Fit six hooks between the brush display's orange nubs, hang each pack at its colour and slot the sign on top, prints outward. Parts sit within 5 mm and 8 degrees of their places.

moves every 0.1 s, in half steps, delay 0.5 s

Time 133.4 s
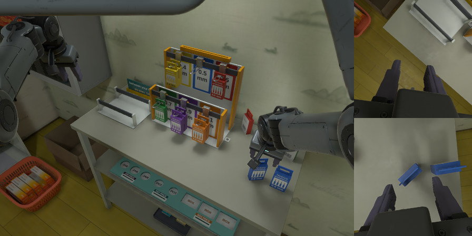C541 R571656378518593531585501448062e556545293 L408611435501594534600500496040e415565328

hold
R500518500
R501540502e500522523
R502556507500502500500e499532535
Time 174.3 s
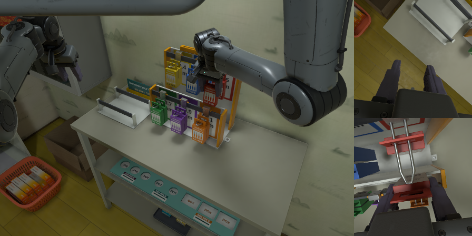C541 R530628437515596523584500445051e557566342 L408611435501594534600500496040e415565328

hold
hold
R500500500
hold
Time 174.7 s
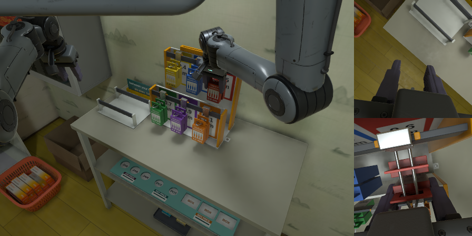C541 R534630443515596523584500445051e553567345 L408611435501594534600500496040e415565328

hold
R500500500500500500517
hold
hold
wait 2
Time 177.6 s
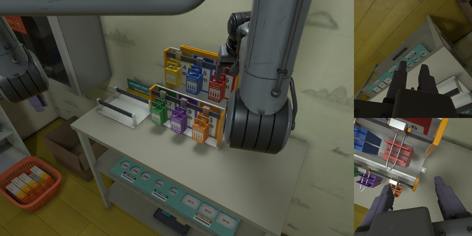C541 R543611431501594534600500496068e528565323 L367646436514599499489502599022e413567368

L500500500
L500500500500500500500
hold
hold
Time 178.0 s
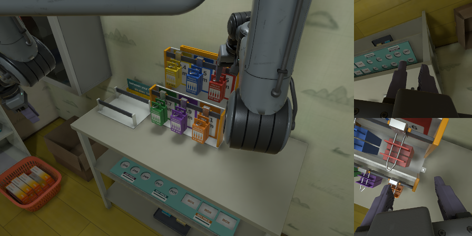C541 R543611431501594534600500496068e528565323 L359656434523597511454501589022e412565379

B500502495
B500505487
B500509478
B500513469
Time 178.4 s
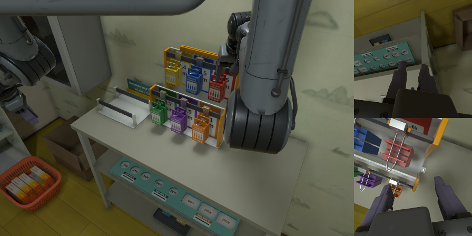C541 R543611431501594534600500496068e528565323 L358657433522597512453500588022e412565379

B501516461
B501519454
B501521446
B502524440
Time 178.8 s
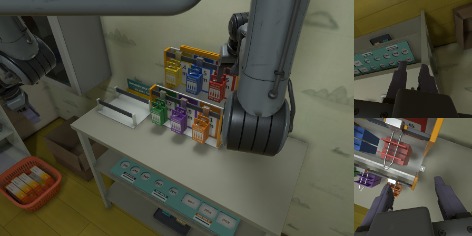C541 R544611429502594534600500493068e527565322 L359657436522597511455500589022e412565380

B502526434
L498498502 B502528430
B502529426
B502530423
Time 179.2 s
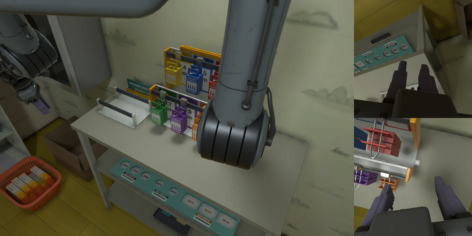C541 R547611420506594534598500480068e518565317 L365657451524597508467500594022e410565387

B502531422
B503532421
B503532421
B503531423
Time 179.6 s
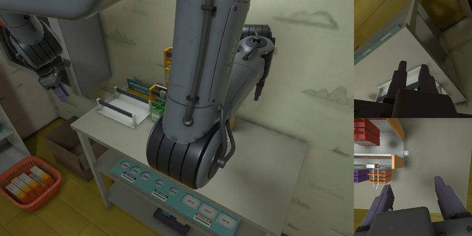C541 R550611404513594532592500460068e500565310 L378657472525597503487500599022e409565401

B502529425
B502528428
B502527433
B502525439
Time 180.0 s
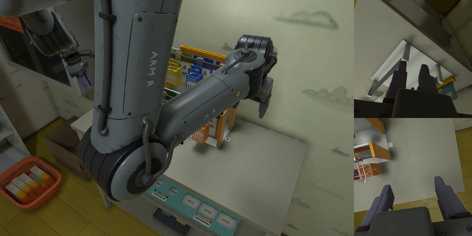C541 R549611385521594528579500439068e478565306 L399657494525597497512500599022e412565417

B501522444
B501519451
B501516459
B500513467
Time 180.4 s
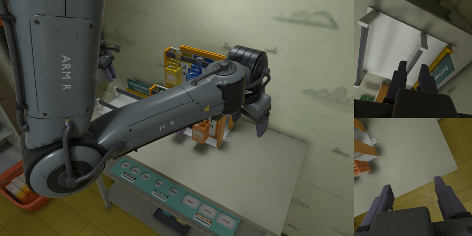C541 R545611368526594522563500423068e457565308 L424657508523597491534500594022e418565431

B500510475
B500506484
B499503493
hold
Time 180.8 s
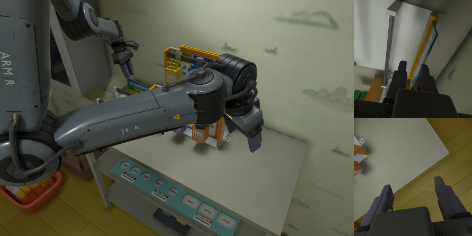C541 R539611357530594517550500413068e441565312 L443657515521597487550500587022e425565440

hold
hold
hold
hold
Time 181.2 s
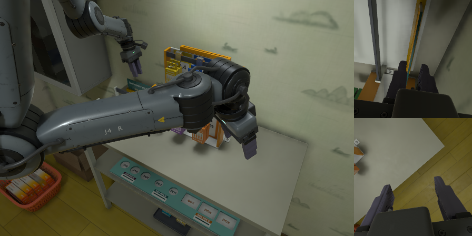C541 R536611353531594515543500410068e435565315 L451657517520597486555500583022e428565444

L496514502
L492526503500498500500
L494518503
hold
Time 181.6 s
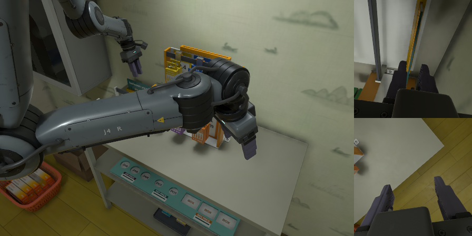C541 R536611353531594515544500410068e434565315 L450657517521597486555500583022e428565444

hold
hold
L500516497
L501530496
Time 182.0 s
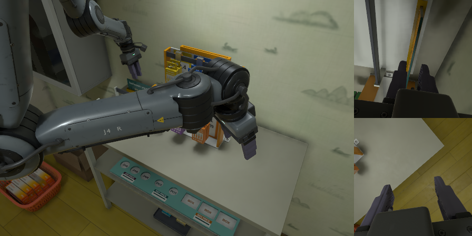C541 R536611353531594515544500410068e434565315 L449660518521597486555500584022e428564446

L504536496
L506538497
L506536497
L504530498
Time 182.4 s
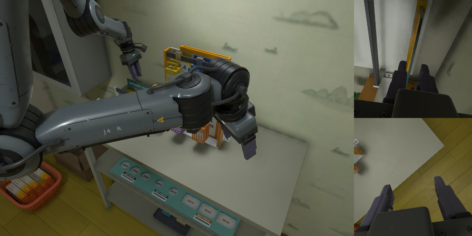C541 R536611353531594515544500410068e434565315 L449661518521597486555500584022e428564446

L501518499
hold
hold
L500500500500500500478
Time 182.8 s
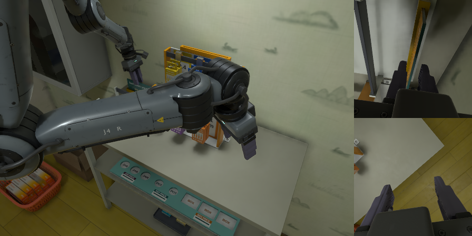C541 R536611353531594515544500410068e434565315 L450669516521597486555500584022e428563451

hold
hold
hold
hold
hold
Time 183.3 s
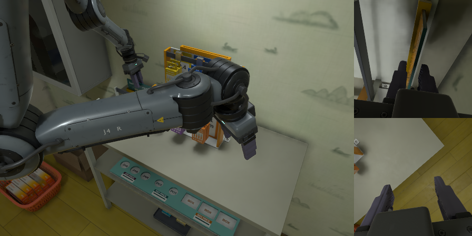C541 R536611353531594515544500410068e434565315 L451673516521597486555500584022e428563454

hold
hold
L500474500501500499500
L500446506
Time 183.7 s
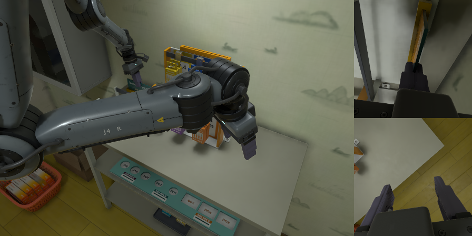C541 R536611353531594515544500410068e434565315 L451673516521597486555500584003e428563455

L501418517504500496500
L501394528504500493500
L501380531504500493500
L504374531503500494500
L510374525503500494500
L515374522503500494500
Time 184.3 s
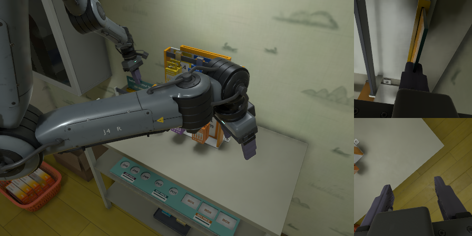C541 R536611353531594515544500410068e434565315 L451667517521597487555500584002e428564450

L525374512501502496500
L531376501500502497500
L543382485
L554390471500500497500e497502494
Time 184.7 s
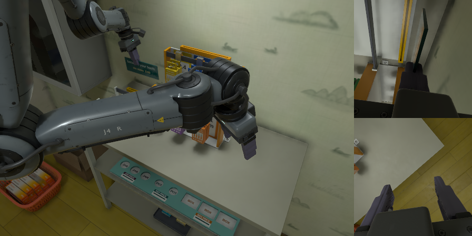C541 R536611353531594515544500410068e434565315 L451641523526596490554494584002e430565442

L568408451
L579424437497500500500
L589444426
L594464423499500501500
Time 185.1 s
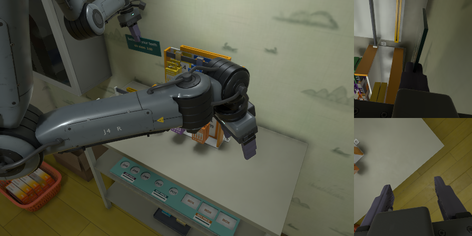C541 R536611353531594515544500410068e434565315 L456613526529595492555490583002e428565441

L598482419497500503500
L600494420497500503500
L602506423496500504500
L606514428495500506500
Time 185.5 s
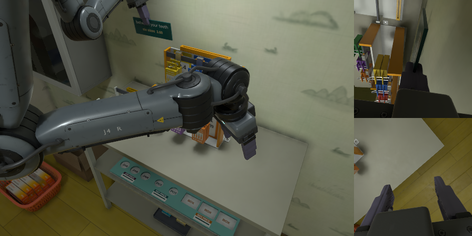C541 R536611353531594515544500410068e434565315 L471592516529595492555490583002e426566439

L605518436495500506500
L601520443496500504500
L583518456496500504500
L558512472497500503500
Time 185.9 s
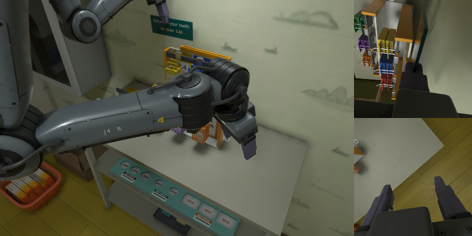C541 R536611353531594515544500410068e434565315 L492587498527596491555492583002e426566437

L528506487
L508502497500500500500
hold
hold
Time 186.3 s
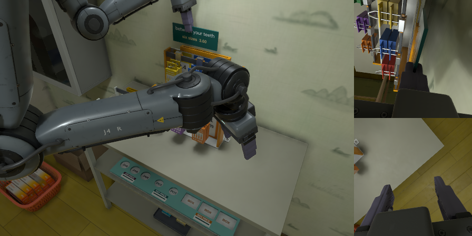C541 R536611353531594515544500410068e434565315 L515591484522597488555498584002e434563439

L499504501501500501500
L497508500502500504500
L497508500502500504500
L500506500
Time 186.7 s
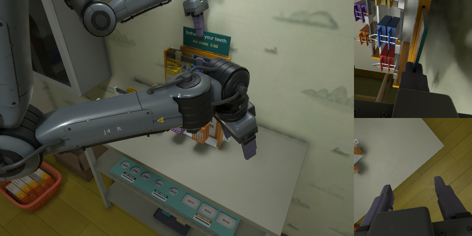C541 R536611353531594515544500410068e434565315 L522593480521597487555500584002e439561439

L504508498
L506506497
L501506499499500499500
L497508500497500494500
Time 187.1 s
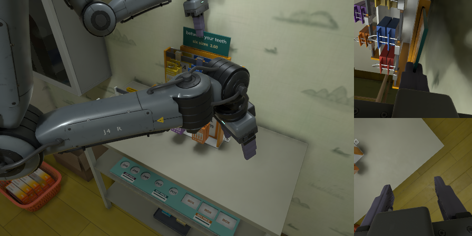C541 R536611353531594515544500410068e434565315 L522593480519597487555500584002e439561440

L497508500
hold
hold
L500504500
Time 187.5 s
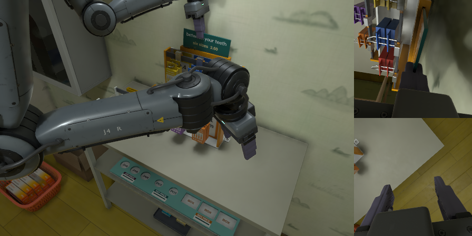C541 R536611353531594515544500410068e434565315 L523595480518598488555500584002e439561440

L500510500
L500510500
L499508501
hold
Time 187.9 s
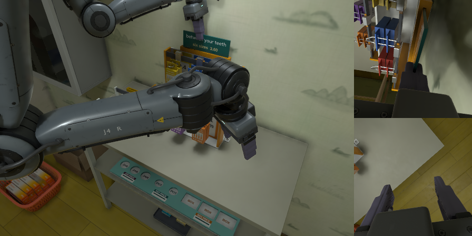C541 R536611353531594515544500410068e434565315 L523596480521597487555500584002e439562438

hold
hold
L499504499500500500518
hold
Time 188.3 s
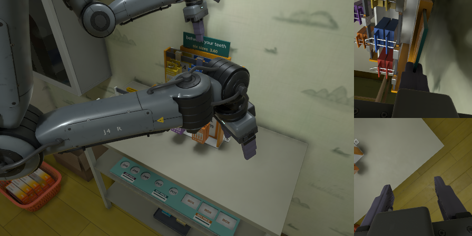C541 R536611353531594515544500410068e434565315 L523598480521597486555500584002e439562437

hold
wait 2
L500502500
hold
hold
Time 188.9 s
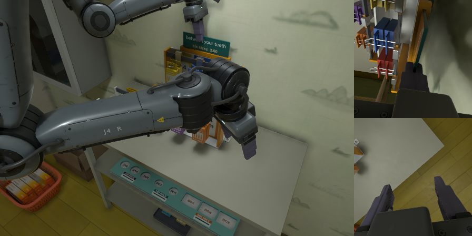C541 R536611353531594515544500410068e434565315 L523598480521597487555500584002e439562437

L500496500500500500539
L500480500
L499460499
L481446491
